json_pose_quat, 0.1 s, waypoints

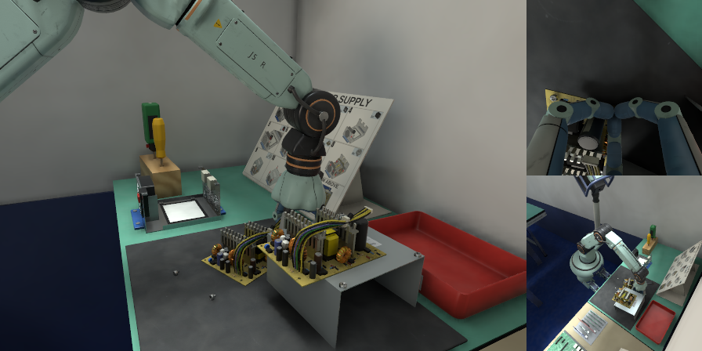R 526 -32 6, -7 5 -100, 14 -99 -6, 4, tips 0 -9 133, 8 5 134, -9 5 134. Base. Camera 247 -522 330, 39 87 -31, 91 -41 1
{"arm": {"position": [0.526, -0.032, 0.006], "rotation": [0.027, -0.997, -0.070, 0.034], "gripper": 0.004, "thumb": [0.000, -0.009, 0.133], "index": [0.008, 0.005, 0.134], "middle": [-0.009, 0.005, 0.134]}, "base": [0.000, 0.000, 0.000]}

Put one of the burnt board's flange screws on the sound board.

{"arm": {"position": [0.526, -0.032, 0.008], "rotation": [0.027, -0.997, -0.070, 0.035], "gripper": 0.000, "thumb": [0.000, -0.006, 0.130], "index": [0.004, 0.002, 0.129], "middle": [-0.004, 0.002, 0.129]}}
